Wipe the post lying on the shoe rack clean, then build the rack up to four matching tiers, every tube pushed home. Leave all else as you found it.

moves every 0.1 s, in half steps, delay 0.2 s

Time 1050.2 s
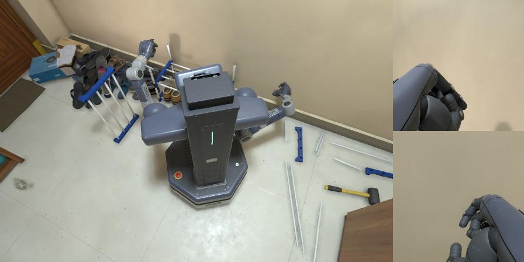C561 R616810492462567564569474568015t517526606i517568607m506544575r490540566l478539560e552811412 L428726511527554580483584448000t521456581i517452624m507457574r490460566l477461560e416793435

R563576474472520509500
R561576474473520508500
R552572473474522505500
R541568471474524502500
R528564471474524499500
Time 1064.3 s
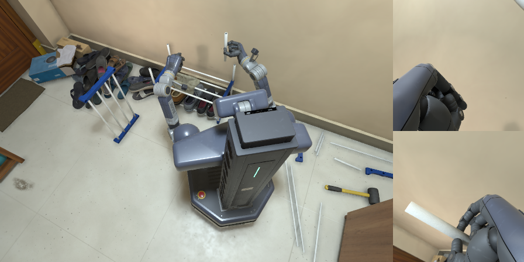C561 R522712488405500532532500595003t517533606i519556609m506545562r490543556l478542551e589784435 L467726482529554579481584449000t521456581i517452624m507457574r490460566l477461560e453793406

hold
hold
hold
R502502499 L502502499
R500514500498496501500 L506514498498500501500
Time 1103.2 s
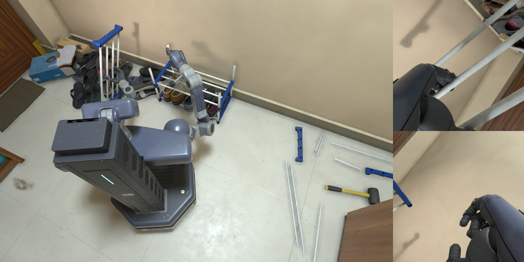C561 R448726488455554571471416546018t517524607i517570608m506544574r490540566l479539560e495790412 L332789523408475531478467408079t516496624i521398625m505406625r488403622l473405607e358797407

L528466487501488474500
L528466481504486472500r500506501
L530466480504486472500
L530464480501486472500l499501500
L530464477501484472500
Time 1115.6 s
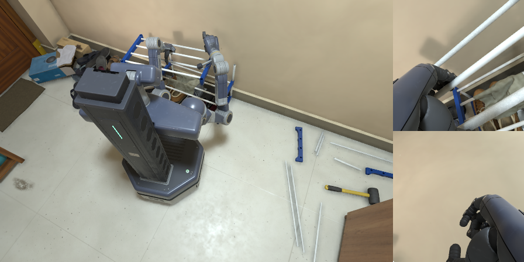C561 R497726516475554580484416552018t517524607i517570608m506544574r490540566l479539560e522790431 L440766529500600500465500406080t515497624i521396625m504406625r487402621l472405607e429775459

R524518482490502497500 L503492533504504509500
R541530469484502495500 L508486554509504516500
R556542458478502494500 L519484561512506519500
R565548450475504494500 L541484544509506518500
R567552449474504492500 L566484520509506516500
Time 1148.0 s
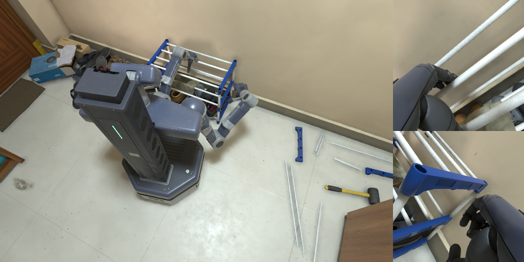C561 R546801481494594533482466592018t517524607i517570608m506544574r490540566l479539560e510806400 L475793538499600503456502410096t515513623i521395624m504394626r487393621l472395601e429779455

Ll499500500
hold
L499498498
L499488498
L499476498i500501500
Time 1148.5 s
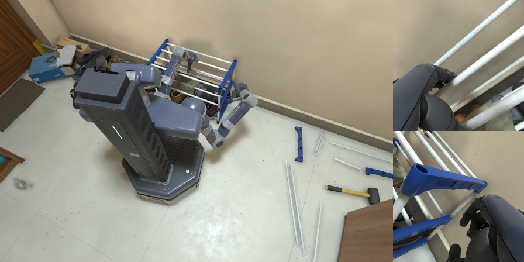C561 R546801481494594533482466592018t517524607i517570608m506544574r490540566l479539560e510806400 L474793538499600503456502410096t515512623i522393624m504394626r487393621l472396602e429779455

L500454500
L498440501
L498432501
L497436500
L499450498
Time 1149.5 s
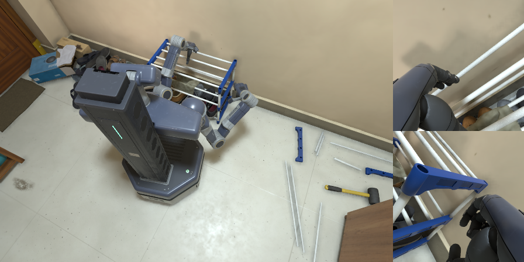C561 R546801481494594533482466592018t517524607i517570608m506544574r490540566l479539560e510806400 L474773538498600503456502410096t515512623i521399626m504394626r487393621l472396602e433769460

L497500500
hold
L497498500
L497498500
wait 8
Lt500501500l500499500
Lt514491503i500494498m500498499
Lt546465498i502477489m500488497r500494498
Lt560434481i504467481m500469489r498485494l496495497
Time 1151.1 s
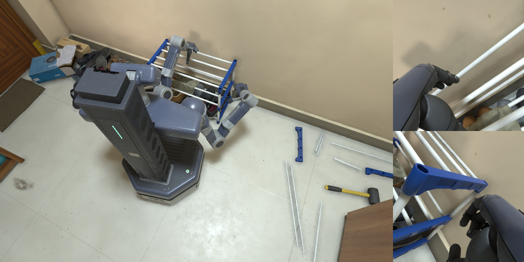C561 R546801481494594533482466592018t517524607i517570608m506544574r490540566l479539560e510806400 L474773538499600502455502410096t515512623i521399626m504394626r487393621l472395602e433768460

Lt543412461i505464473m500464485r496469483l493491493
Lt502416454i504478481m500468481r496475485l490485486
Lt482445468m500483487r497479483l492487487
Lt482476486m500492492r499492492l495491490
Lt494497499i497506506m500503503r499495495l497494493
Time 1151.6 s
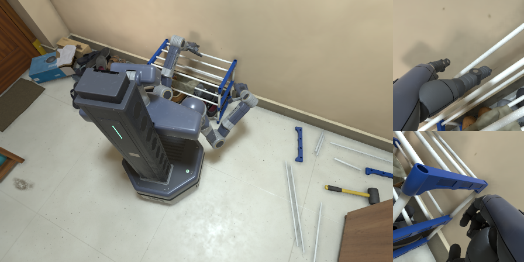C561 R546801481494594533482466592018t517524607i517570608m506544574r490540566l479539560e510806400 L474773538499600502456502410051t579424590i526361602m504356611r484365608l466387597e433768460

Lt495511509i491532521m499534520r500519514l499502502
Lt488525513i490566526m500585511r503565519l504536517
Lt476538509i494577517m502597476r507597489l513573504
Lt466545495i499561503m503570455r507580454l516576471
Lt475533492m502527462r505540451l510546455
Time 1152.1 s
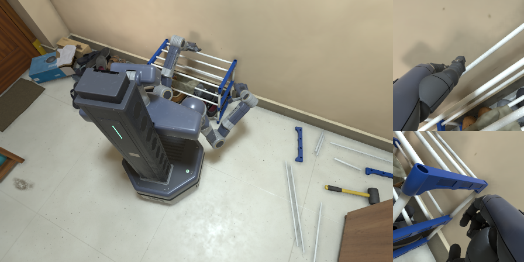C561 R546801481494594533482466592018t517524607i517570608m506544574r490540566l479539560e510806400 L474773538499600502455502410007t556410586i518390622m503386624r483380615l461386595e433768460

Lt485518494l505513467
Lt495504497i501505499m500502493r500501493l503500491
Lt498502499i500502499m500501495r500500495l501500497
Rt510505502i500507503m500500505r500500501 Lt498502499i500502499
Rt534522501i500526510m499508529r500499513l500500502
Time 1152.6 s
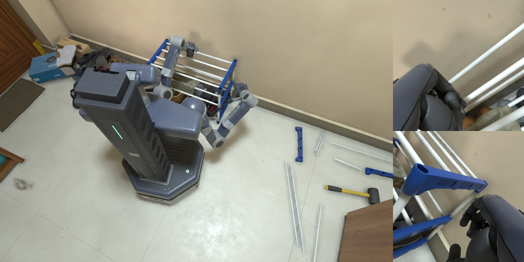C561 R546801481494594533482466592018t517524607i517570608m506544574r490540566l479539560e510806400 L474773538499600503455502410000t523454582i517450625m506456578r490460570l477462562e433768460

Rt547541491i502553503m497548551r496523546l497506527 Li500498501
Rt540556476i507561488m498593534r493573549l489539544 Li500498501
Rt513559466i508543484m499596503r492603517l477572529
Rt492544473i508518489m500562481r496585487l482576500
Rt490523484i504506495l493545487
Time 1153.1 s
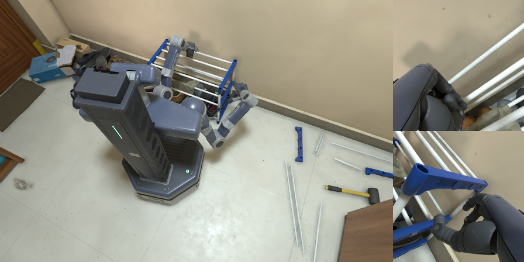C561 R546801481494594533482466592028t565560602i519620613m504586626r487560611l477545587e510806400 L474773538499600502455502410000t521456581i517453624m506457575r490460566l478462560e433768460

Rt492505499i499495505m500499500r500509492l500514490
Rt497488510i492466522m499463517r501480514l502499501
Rt489473514i491434527m500415505r503430518l507467513
Rt478460510i494422517m502406470r507402486l515430498
Rt467454497i499441503m503436451r507421452l517428470
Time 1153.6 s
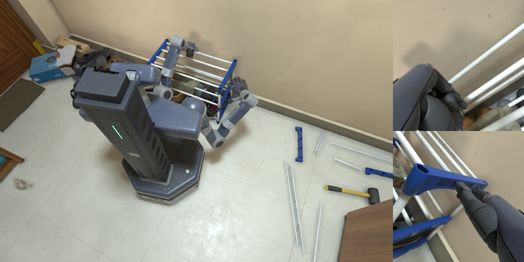C561 R546801481494594533482466592020t559600578i523631609m504638614r483640603l459616591e510806400 L474773538499600502455502410000t521456581i517452625m506457575r490460566l478462560e433768460

Rt475468494i501470497m502477464r505463453l507455458
Rt485483493i500492498r501494477l504488469
Rt493496495i500497499m500499495r500499493l503500489
R497498500t497498498i500496499r500500495l502500496 L496498498
R488488501501500502500i500497499 L482498499503498498500
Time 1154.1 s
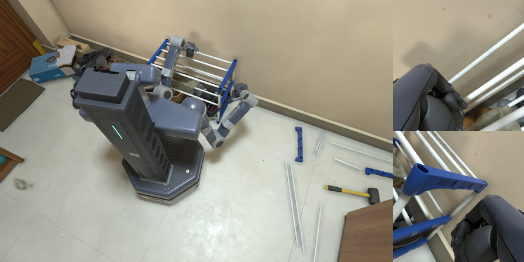C561 R546801480494594533482466592000t525547583i517553626m506544579r490540571l476538563e510806400 L474773538499600502455502410000t521456581i517452625m506457575r490460566l478462560e433768460

R480474503502502503500t499498500i500498499 L466500501505496496500
R465456507505504504500 L440500503508492494500
R449440509506504505500t499499500 L412498504512488493500
R437428510508504507500 L398498504514488492500
R436426511507506510500e513496508 L394500505516488491500
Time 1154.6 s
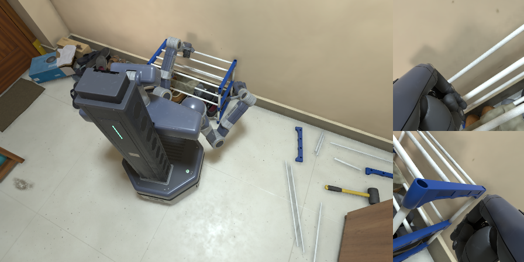C561 R542795481492593535484464592000t522545581i517548624m506543575r490540566l478538559e510806401 L467773539501600506459506409000t521456581i517452625m506457575r490460566l478462560e431773459

R440434510507506510500 L391500505516486491500
R447448510508504507500 L391498505516486491500e469538489
R462478506505504504500 L391498505516486491500
R477508503502502503500 L392500504514486492500
R488520501 L391500505514486492500
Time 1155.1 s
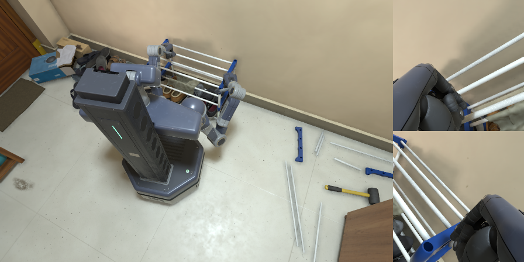C561 R525778485488590542491457590000t521544581i517548624m506543575r490540566l478538559e512805403 L438773541508597522472523407000t521456581i517452625m506457575r490460566l478462560e421787455

R496520501 L392500504516486491500
R499514498 L398504504516486491500
L408510504514488492500
L432524504509492496500e476522481
L458534501506494498500
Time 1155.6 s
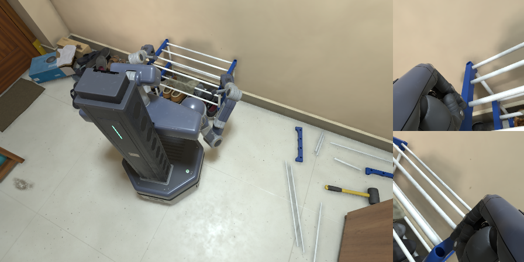C561 R522781485487589543493456590000t521544581i517548624m506543575r490540566l478538559e506807402 L409773543513592537487539409000t521456581i517452625m506457575r490460566l478462560e411795453

L482534499
L494526499
L500514500
hold
hold
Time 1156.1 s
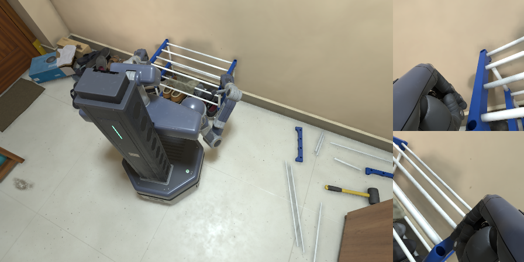C561 R522781485487589543493456590000t521544581i517548624m506543575r490540566l478538559e506807402 L398781544513590542492544410000t521456581i517452625m506457575r490460566l478462560e406800448

hold
hold
hold
L502498499
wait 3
R500510503 L501508502
R500522503 L501516504
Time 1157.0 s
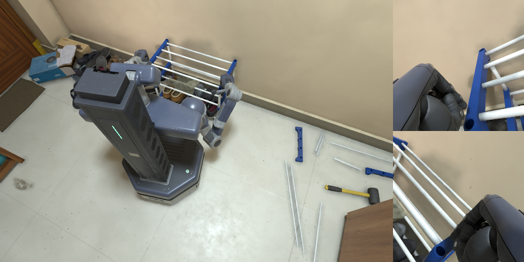C561 R522781485487589543493456590000t521544581i517548624m506543575r490540566l478538559e506807402 L399781544513590542492543410000t521456581i517452625m506457575r490460566l478462560e405801447

R498522501 L500518503
R500514500 L499516498
L499512498
Ri499503501 L500508500
R500504500500500500500
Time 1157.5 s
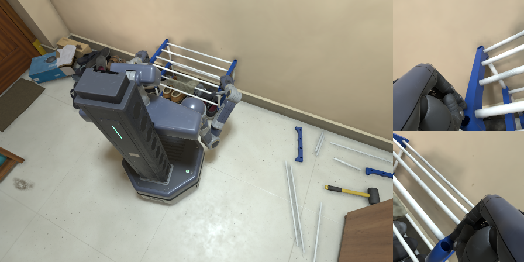C561 R522785486487589543492456589000t521544581i517548624m506543575r490540566l478538559e502808401 L399785544513590542492543410000t521456581i517452625m506457575r490460566l478462560e404802445

Li500501500
hold
hold
hold
hold
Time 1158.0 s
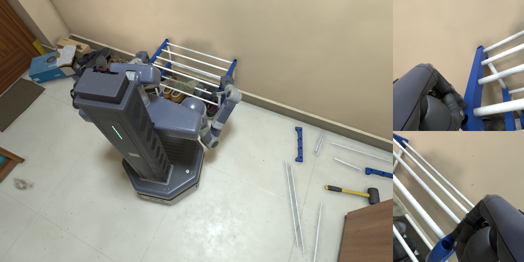C561 R522786486487589543493455589000t521544581i517550625m506543575r490540566l478538559e502808401 L399785544513589543492544411000t521456581i517452625m506457575r490460566l478462560e404802444

R499506498i500499500 L499510498
R499510498 L498514497i499501500
R499512498i500498499 L498518497
R500514500i501494498 L498522497
R500516500 L496528498i500504499
R500518500i502491497 L497530500i500504499
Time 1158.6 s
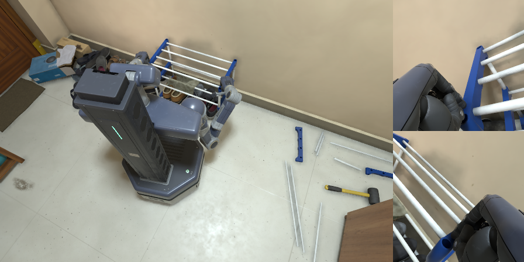C561 R522786485487589544492455589000t521544581i517552626m506543575r490540566l478538559e501809400 L399786544513589544492545411000t521456581i517449625m506457575r490460566l478462560e403803443

L497530500i500505498
Ri501493497 Li501506498
R501516502i501493497 Li501507498
Ri501492497 Li501510497
Ri501490496 L497526502
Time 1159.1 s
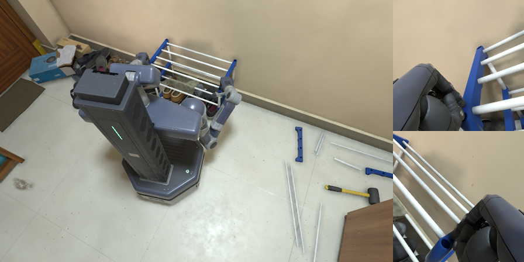C561 R522786485487589545492454589000t521544581i517551625m506543575r490540566l478538559e500809400 L399786543514588545492546412000t521456581i516448626m506457575r490460566l478462560e402804442

Ri501490496 Li501509497
Ri501489496 Li501508497
Ri501493497 Li501508497
Ri501492496
R501512502i502488495 L497522502
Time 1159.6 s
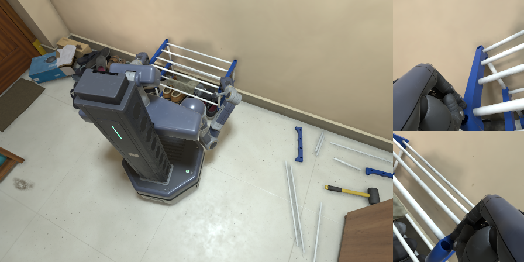C561 R522787485487589544492454589000t521544581i517548625m506543575r490540566l478538559e500809400 L399787543514588545492546412000t521456581i517451625m506457575r490460566l478462560e402804442

R501510502i501491496 L498518504
R501506502i502488495 L499512506
R501502502i502489495 L498504504496500501500
R500496503i502490495 L500496503
R500488503i502492496 L501486502
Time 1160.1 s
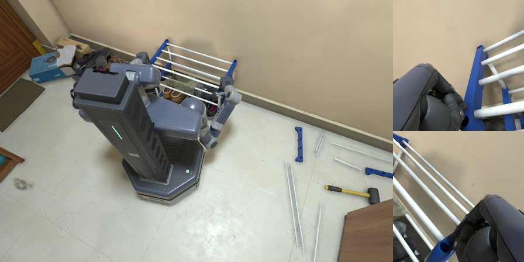C561 R522786485487589544492455589000t521544581i518544623m506543575r490540566l478538559e500809400 L399786544513589543492545411000t521456581i518454624m506457575r490460566l478462560e403803443

R500488500 L500484500
Ri499507504 Li499497501
Ri498510505 Li499495502
R499498498i498509504
hold
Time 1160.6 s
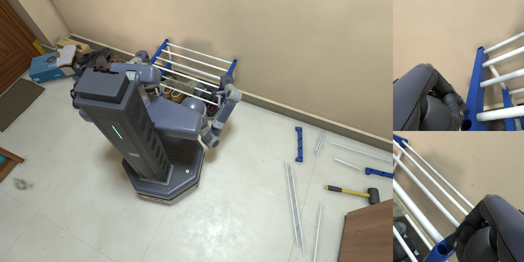C561 R522785486487589543492456589000t521544580i518541622m506543575r490540566l478538559e503808401 L399784544513590542492544410000t521456580i518456623m506457575r490460566l478462560e404802446

Ri500502501
hold
R501498502 L500498500
R502490506 L501492504
R505484514 L506486515
R516484531 L516484531
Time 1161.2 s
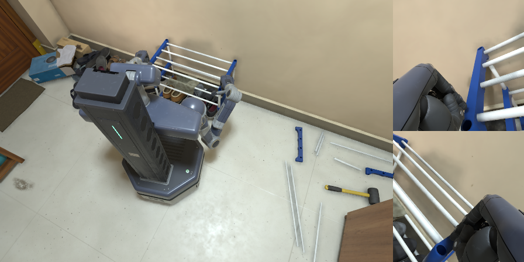C561 R522784486487589543493456589000t521544581i518548625m506543575r490540566l478538559e503808401 L399784545513590542492544410000t521456581i517452624m506457575r490460566l478462560e404802446

R523488547 L523486547
R529492561 L529494561e525470536
R530498570 L532498569
R533500573 L534500572
R533500573 L533500573
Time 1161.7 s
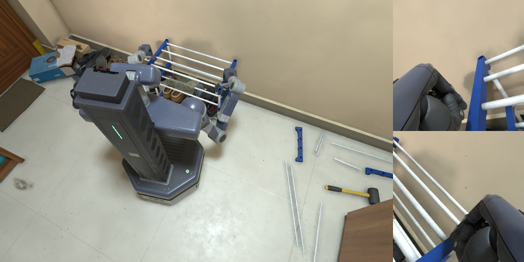C561 R528781498487590543492456590000t521544581i518548625m506543575r490540566l478538559e513804407 L405781557513590542492543410000t521456581i517452624m506457575r490460566l478462560e409796454

R534500572e535470533 L534500572
R534500572e534468535 L534500572
R534498572e529466538 L533500570
R532498571 L533500570
R532500569 L532500569
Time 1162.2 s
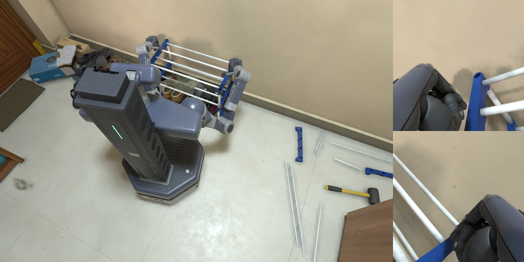C561 R538782519486590542492457590000t521544581i518548625m506543575r490540566l478538559e524795417 L415782577513590542492543410000t521456581i517452624m506457575r490460566l478462560e412786465

R529500561 L527500559
R521498544 L518500544
R512498526 L512500526
R506498511 L506498511
hold
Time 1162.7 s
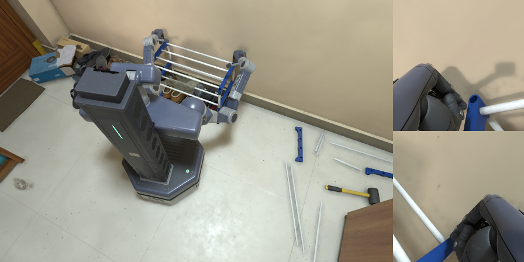C561 R545782535487590542492456590000t521544581i518548625m506543575r490540566l478538559e529786428 L422782593513590542492543410000t521456581i517452624m506457575r490460566l478462560e412774475

hold
L499500498
hold
hold
L497500500
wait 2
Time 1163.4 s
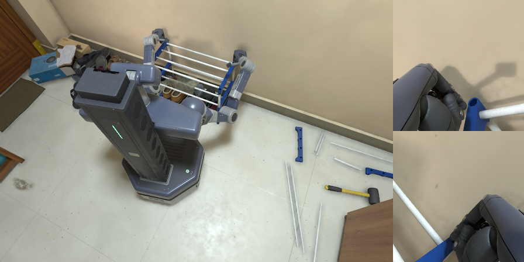C561 R546782535487589543492456589000t521544581i518548625m506543575r490540566l478538559e529785429 L423782594513590542492544410000t521456581i517452624m506457575r490460566l478462560e411773476

R499506496 L499508496
R498512491 L501514492
R500514493 L502516493
R499512496 L500514497
R498510497 L500512497
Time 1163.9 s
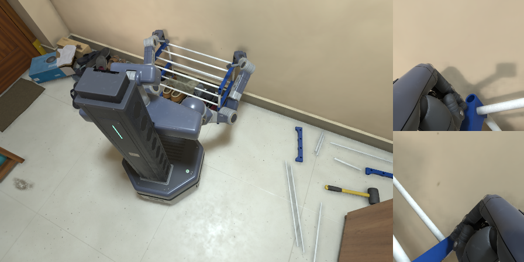C561 R546784534487589543492456589000t521544581i518548625m506543575r490540566l478538559e528786428 L423784593513590542492544410000t521456581i517452624m506457575r490460566l478462560e411775475

R499506498 L499508496
R499504498
L499508498
hold
hold
R500504500i500499499
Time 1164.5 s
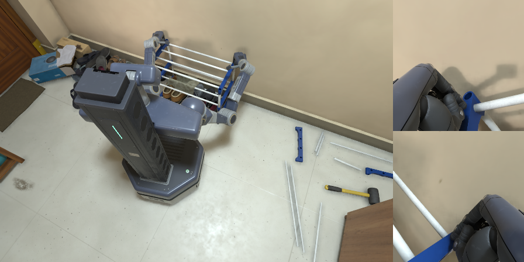C561 R546786534487589543492456589000t521544581i517549625m506543575r490540566l478538559e528788427 L423786592513589543492544411000t521456581i517451625m506457575r490460566l478462560e411776474

Ri499498499
R499506498 L499510498
R498514497i499502501 L500518497
R496520495i499501500 L501524494i500502499
R495524494i500499500 L500530493
R495528494i500496499 L501534494
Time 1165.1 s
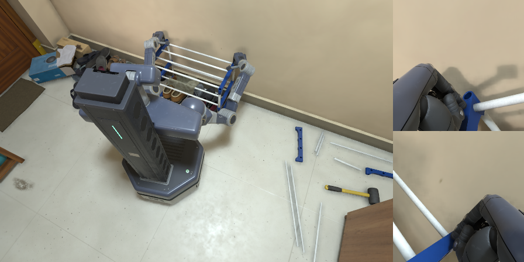C561 R546786534487589544492455589000t521544581i517552626m506543575r490540566l478538559e527788427 L423786592514589544493545411000t521456581i517450625m506457575r490460566l478462560e411777474

R495534496 L502542493i501508498
R496536498i501492498 L502546493i502510497
R496536498i501491497 L501546494i502510497
R494536499i501490497 L502544496i501509497
Ri502488496
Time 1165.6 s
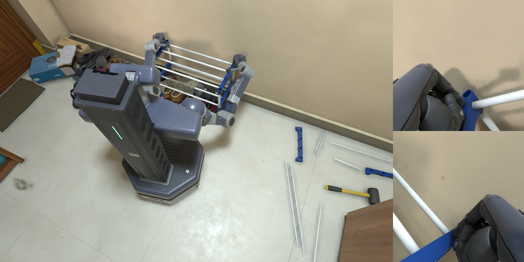C561 R546788532488588546493453588000t521544581i516556627m506543575r490540566l478538559e526790426 L423788591514588546493547412000t521456581i516446626m506457575r490460566l478462560e411779472

Ri502486496 Li501510497
Ri502485495 Li502511497
Ri503484495 Li502512496
Ri503483494
Ri503483494 Li502514495
Ri503482494 L500540497
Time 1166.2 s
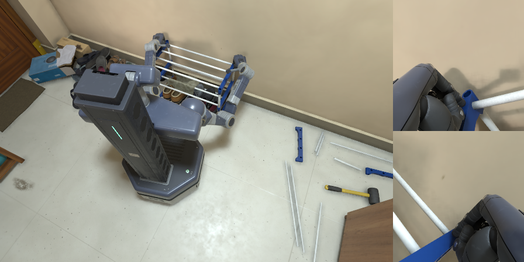C561 R546789532488588546493453588000t521544581i516556627m506543575r490540566l478538559e525791425 L423788591514588546493547412000t521456581i516446626m506457575r490460566l478462560e411779472

R495528504i503482494 L500536500i503515495
R496520505i503481493 L500528503i503518493
R498512507i504480492 L498520504i503518493e505490506
R499504506i504481492 L498510504i502516493
R500496503 L497500502i502514494
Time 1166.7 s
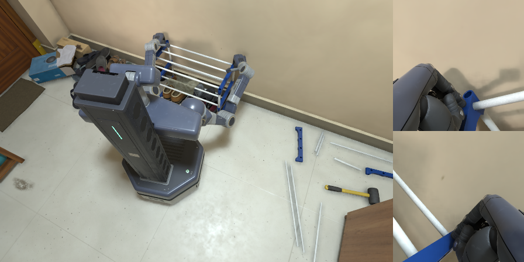C561 R546788533487588545493453588000t521544581i517550625m506543575r490540566l478538559e526790426 L423788592514588545493547412000t521456581i517449625m506457575r490460566l478462560e411779472

R498488501i503485493 L498490501
R498488501i502491495 L499490498i500509496
Ri500497499 Li500504498
Ri499506502 L499496498i498495502
Ri499507503 Li500498501
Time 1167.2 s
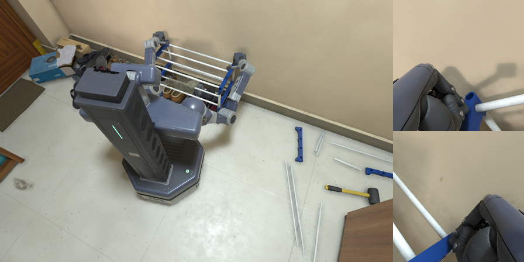C561 R546787534487589543492456590000t521542581i519539621m506543575r490540566l478538559e527788428 L423787593513590542492544410000t521457580i519461621m506457575r490460566l478462560e412776474

Ri499504502 Li500498501
Ri499503502 Li500498501
Ri499504501 Li499498501
R498494497 L496494495i499498501
R496488491 L494488489i499498501
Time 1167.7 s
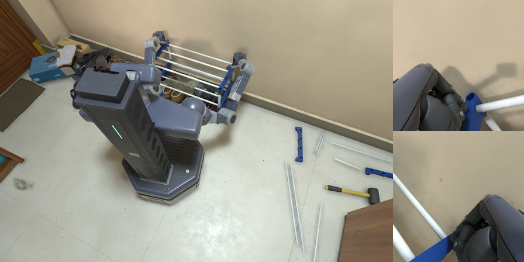C561 R546786534487589543492456589000t521544581i518545624m506543575r490540566l478538559e527788428 L423786593513590542492544410000t521456581i518455623m506457575r490460566l478462560e412776474

R488482474 L486484475
R476484455e495518471 L476486455
R467488440i500502501 L467490437
R462494426 L463496425
R460498420 L460500420
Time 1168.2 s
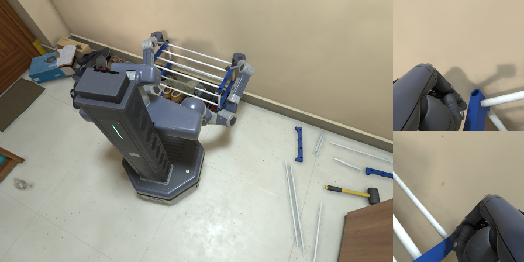C561 R543783529487589543493456589000t521544580i518546624m506543575r490540566l478538559e527790424 L420783587513589543492544410000t521456581i517453624m506457575r490460566l478462560e413779471

R458500419 L458500419
R457500420 L458500419
R457500420 L457502420e489538456
R460500420 L460502420e487534457
R462500423 L461502422e481532459
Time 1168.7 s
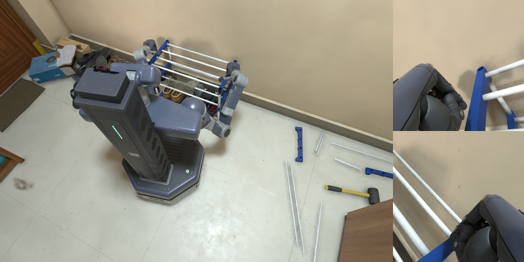C561 R532783508487589544493455589000t521544581i518548625m506543575r490540566l478538559e518801412 L409783566513589543492544411000t521456581i517452624m506457575r490460566l478462560e410792458

R467500437 L466502435e482526466
R476500455 L475502454
R485500474 L487500472
L494500489
R499500498 L498500497
